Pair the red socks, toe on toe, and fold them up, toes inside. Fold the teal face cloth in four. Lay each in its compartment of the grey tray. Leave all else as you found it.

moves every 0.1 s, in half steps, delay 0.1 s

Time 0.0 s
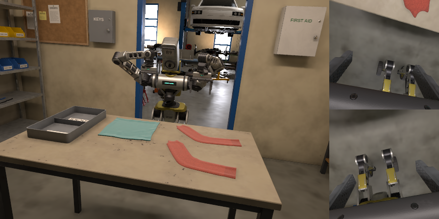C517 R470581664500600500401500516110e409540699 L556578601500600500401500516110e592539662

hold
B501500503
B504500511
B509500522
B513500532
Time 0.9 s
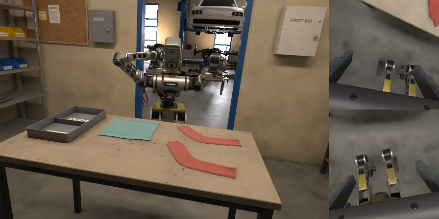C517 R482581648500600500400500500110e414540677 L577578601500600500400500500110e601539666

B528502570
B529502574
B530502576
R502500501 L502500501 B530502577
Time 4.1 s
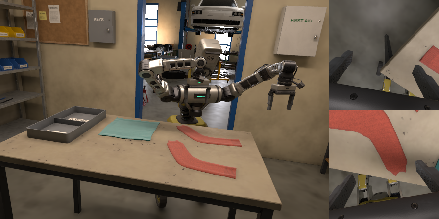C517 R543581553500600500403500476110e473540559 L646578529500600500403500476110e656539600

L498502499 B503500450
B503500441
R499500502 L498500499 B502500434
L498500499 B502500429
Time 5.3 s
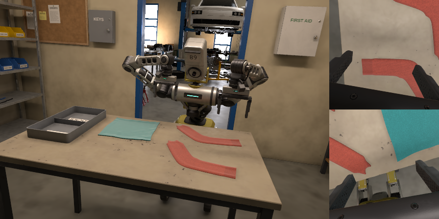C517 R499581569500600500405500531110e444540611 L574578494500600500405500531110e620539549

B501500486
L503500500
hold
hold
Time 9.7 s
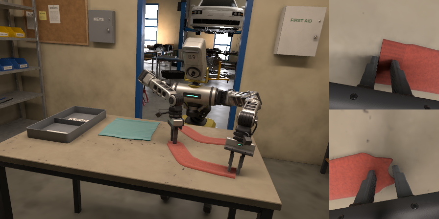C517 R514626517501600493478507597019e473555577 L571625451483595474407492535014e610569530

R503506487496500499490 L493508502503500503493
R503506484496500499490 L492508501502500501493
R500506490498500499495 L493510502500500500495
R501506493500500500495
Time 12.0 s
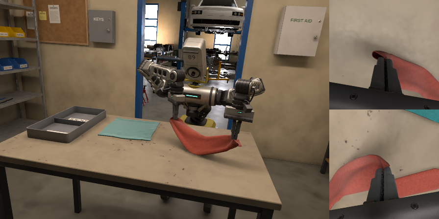C517 R514596527501600496465504593002e470541587 L573595470493599488403495522002e616551537

R500504595506490502500 L525504605513490493500e569486533
R507512593506490502500 L528506605513490493500e565492534
R519522588504492501500 L533516602512494494500e566500536
R529532582 L538526596508496496500e571510537
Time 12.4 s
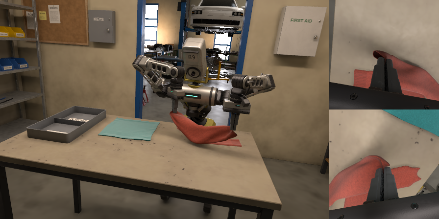C517 R514595548500600499457501590002e461537597 L579594493499600496401499514002e631548545

R539542573 L543538586
R544552564 L548550577
R540562553 L547564566e570558528
R533568545 L540574556e559566522
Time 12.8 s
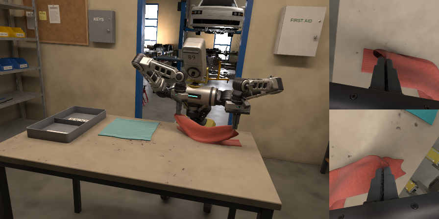C517 R522604564500600500456500590002e461535599 L588602513500600499401500513002e648553553

R523566532 L528576541e543558517
R515560520 L520570526e528552510
R507548511 L510554513
R502534504 L503538505
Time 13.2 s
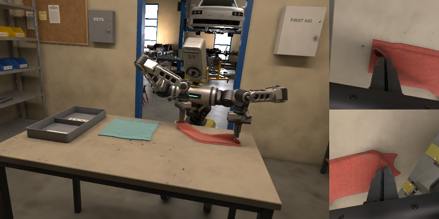C517 R528619572500600500456500590002e465536595 L595618522500600499401500513002e658566557

R497516503 L504520501
R497504507500500500520 L507508498502500501514
R493498512 L510498498
R492496517500500500528 L514494499500500500517
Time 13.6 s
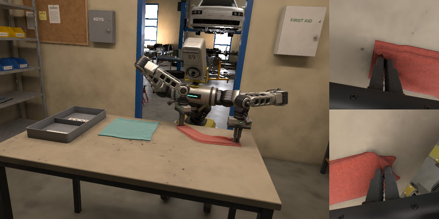C517 R528623573500600500456500590019e466537593 L596623522500600500401500513017e659569558

R491490518e489488520 L514488499
R492484517498500499507 L514484499500500500506
R499478507497500497500 L510480500501500506500
R508476496494500498500 L503478503501500511500
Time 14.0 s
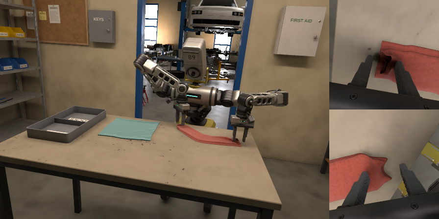C517 R526621577500600499456501590055e463535597 L600621522500600500401500513040e661570560

R510478490493500497500 L500480503503500513500
R506484492494500498500 L500484503502500510500
R504492495
L500498500
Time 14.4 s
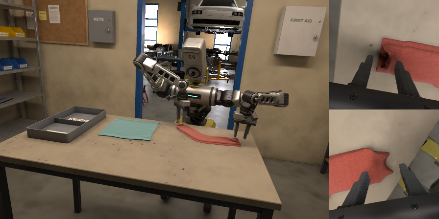C517 R527616575503600495456506590055e463534599 L600617523491600502401491513040e664572562

hold
hold
R500518500 L499516502
R500534500 L496534505500498500500
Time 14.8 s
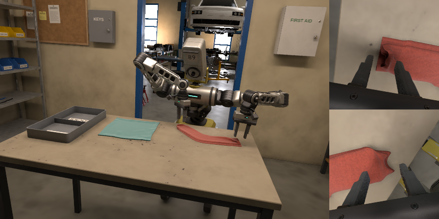C517 R528616575502600495456506590055e463534599 L600616523491600502401491513040e664572563

R501538498 L496538505
R501534498 L495532503
R501526498 L497526503
R500516500 L499516502499500502500
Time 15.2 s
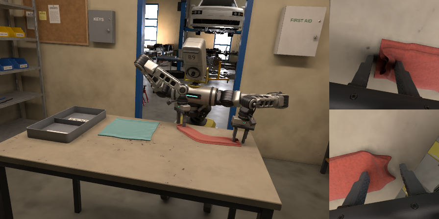C517 R528624575502600495456506590055e465536596 L599624524491600502401491512040e664574562

R501508496498500499500e503498500 L497508500500500503500
R503506493497500497494e504496501 L494506501502500504495
R506506487497500497500 L490506502501500506500
R508506483495500496482 L487506503501500508488
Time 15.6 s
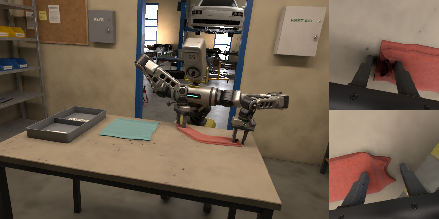C517 R528625575503600494456507589056e465536595 L598625524489599501401489512035e664575563

R509506479491500495500 L489506501502500510500
R509506479487500494467 L487506500503500513490
R509506479483500492500 L487508500503500513490
R507508482483500492490 L489508501501500511490
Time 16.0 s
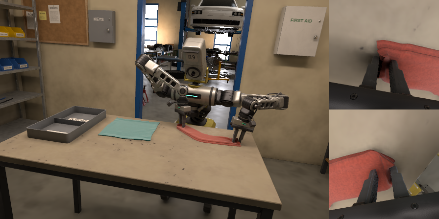C517 R529625572505599488456513589024e466535595 L597625524482598502402482511020e665576564

R507508485488500493490 L486510501501500508490
R507508485495500496493 L490510500502500504495
R506510487498500499492 L493510499502500501495
R506510487497500497495
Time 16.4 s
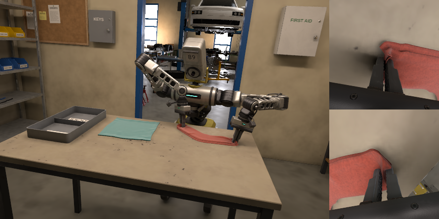C517 R530625570509598483456519588006e465535596 L595625524478598502403478511005e665577564

R501508496498500499500
hold
L500510500501500498490
hold
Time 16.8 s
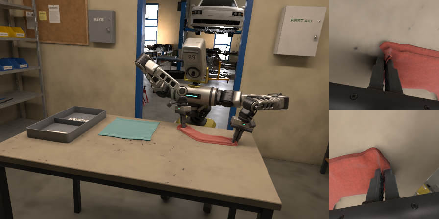C517 R531625569509598482457521588005e466535596 L595625524478597502403478511004e665577564

R498508499502500501490
hold
hold
R504484488502494501500
R510460475503486503500
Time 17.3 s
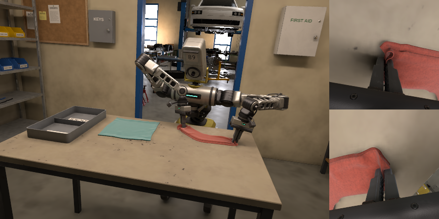C517 R531625569509598482456521588004e466535596 L594625524478598502403478511004e665577564

R520436460505480504500
R527426447505476504500
R540444432506474502500e531510468
R551472421505472504500
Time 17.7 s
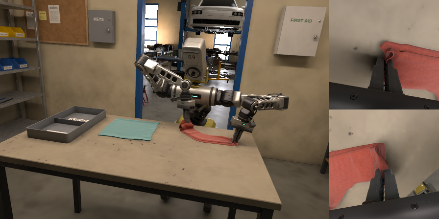C517 R534615562509598485446518582004e466536594 L594625524478598502403478511004e665577564

R563502422503472503500
R570524433503474503500
R564540449502476504500
R553548463500478503500
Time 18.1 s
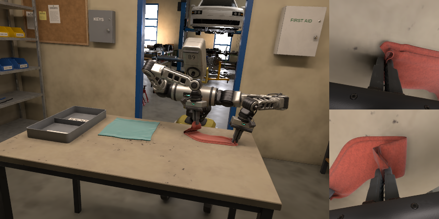C517 R548611545510599492428512569004e480543582 L594625524478598502403478511004e665577564

R532546477500484503500
R517538485500488503500
R513522490
R513506490500498500518
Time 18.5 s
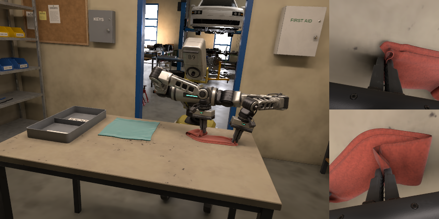C517 R556621539508600494420510559004e489551575 L594625524478598502403478511004e665577564

R516494487
R520484485498500499515
R517470488e519488505
R506460492500500500500e511482509 L499506502
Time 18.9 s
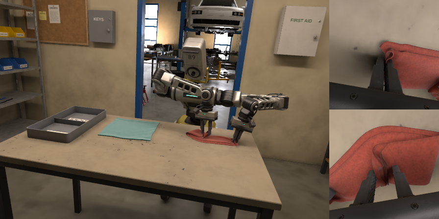C517 R559620537508599494419510558030e493552574 L594625524478598502403478511004e665577564

R481466505502498501500 L492496501501504498500
R451480517502496501500 L483482502501508496500
R426486528502496501500 L476462504499510494500e481466479
R411486533502496501500 L472448503498514493500e475454477
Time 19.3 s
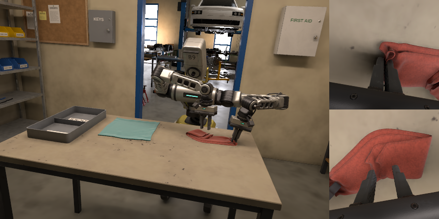C517 R555613538508600495418509557030e489548577 L593623524480598503403479514004e664575562

R401490536502494501500 L466442504496516492500
R397494538503492503500 L462442505498516490500
R397496538502492504500e414494549 L452448508499518492500
R397496538502492504500e418496554 L446458510499518492500
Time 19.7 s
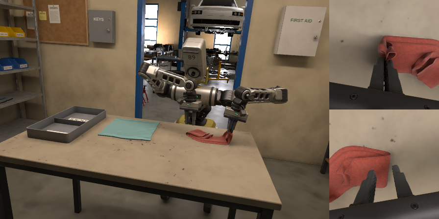C517 R534610545507600496416508553030e469545585 L586611525486599503404486525004e657564556

R396494539503492503500e419504558 L440470511496518492500
R397494538503492503500e423510564 L433480513496518492500
R399494539502492504500e427516567 L432492517496518492500
R399494539502494504500e432518571 L434500524496516492500
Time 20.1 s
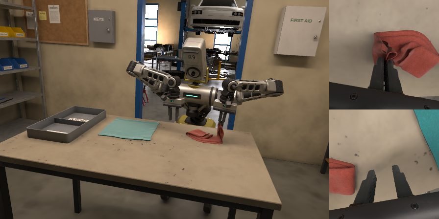C517 R512609554506600497412506548030e451546598 L572604528494600503408493539004e644553549

R397492538502494504500e440522575 L436508531495516493500
R399492536502492504500e445526577 L441514535495518493500
R399492536503492503500e453528577 L447520540495518493500
R397490538503494503500 L450526542495518493500
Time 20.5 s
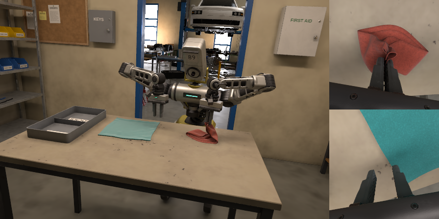C517 R489607562504600498410504543030e437551615 L558605534500600500414500550004e629547545

R397490538502494504500 L456530539495516493500
R401490536502492504500 L464532532497514495500
R411492533502494504500 L475534524498514496500
R423494528502496504500 L483534515498512496500e467498494
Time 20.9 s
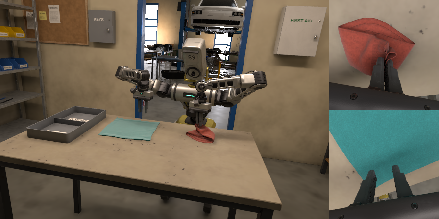C517 R467605571502600499407502538030e428559632 L548612543505600496421507560004e616544542

R440494521502496504500 L490528510497508497500
R457496514 L492520507497506497500
R479498506 L497512503
hold
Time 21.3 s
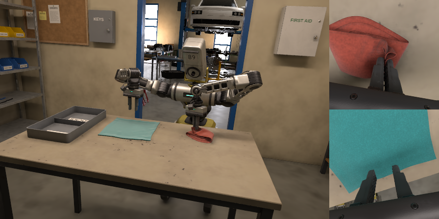C517 R454604575501600500406501535030e426565641 L546617545507600494425509565004e610544541

hold
R500500500500498500500
hold
hold
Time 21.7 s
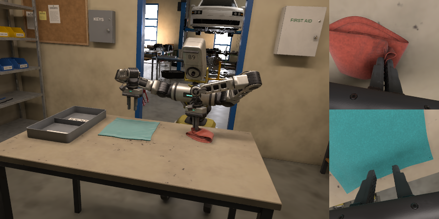C517 R453604576500600500406500535030e426565641 L545618545508600493425510566004e610544540

L495498503500500500511
L488498508500500500526
L483492515
L482484516
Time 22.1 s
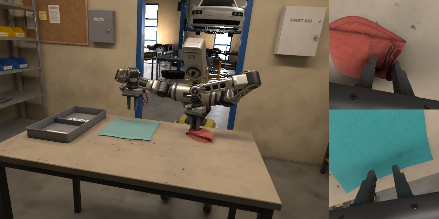C517 R453604576500600500406500534030e426565641 L544618546507600493425510566030e609544540

L487470513
R506500499 L488460506
R537500496500504500500e504484488 L476472485500498500500
R572500494498506499505e510470475 L461488466500494500505
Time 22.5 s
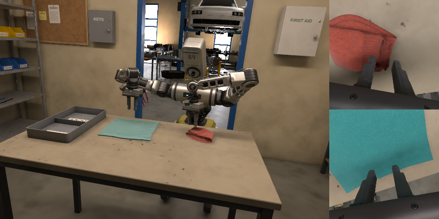C517 R453604576500600500406500535030e426565641 L541612549507600493425510566030e606541542

R597500494500506497500 L447494452502492501500
R610502494498508496500 L438494447502492501504e444510496
R614502492498508496500 L432494445500492500500e437510498
R616502494498508496504 L429492448499490502500e433514500
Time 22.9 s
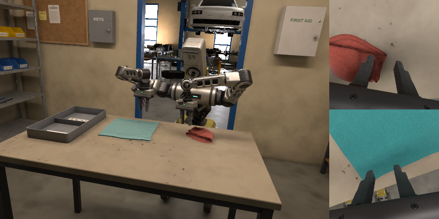C517 R473604574501600499408502539035e429557632 L529609539508600495422509562038e597543541

R616502494498508496500 L426492455500490503500e429518505
R616502494499508494500 L427492464500490503500
R612500493499508494500e557456433 L431490475499492502500
R603502493498508496500e560458438 L436490487499494502503
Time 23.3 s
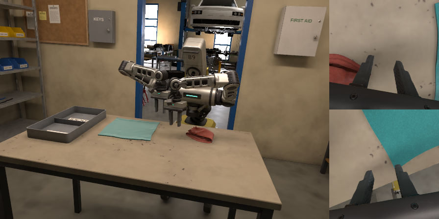C517 R498605573504600498411504545039e438547617 L513607529507600496417508556038e581547542

R589500495498506496500e554468449 L444492499499494502500
R573500495498504496500e548478459 L453494503499494502500
R555500496498504496500e538484472 L465496505
R538500497 L475496505500498500500
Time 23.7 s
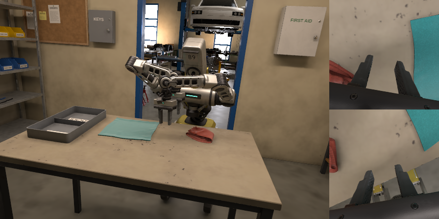C517 R518605572505600497413506549039e451539605 L501606528507600496415508551041e568550546

R520500498498502499500
hold
L500498500
hold
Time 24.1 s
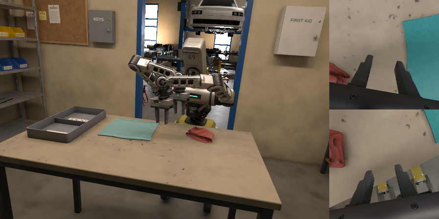C517 R523605572506600496414507551039e455538602 L498605529507600497414508551041e564551547

hold
R500500500
B499500498
B494500490
L500500500 B488500478
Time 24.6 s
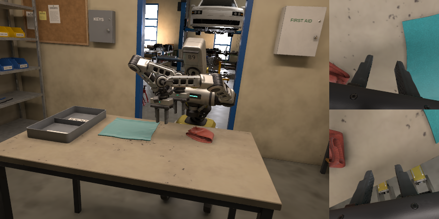C517 R523605572506600496414507551039e455538603 L498605529507600496414508551041e564551548

B482501466
R499500502 L499500502 B477501456
L499500502 B473501448
B469501440
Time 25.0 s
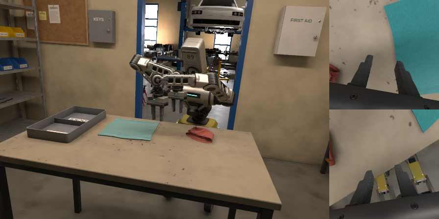C517 R520605582506600496419507559039e455538619 L491605541506600496420508559041e559551554

L499500502 B465502433
B462503428
B460503425
B460503424
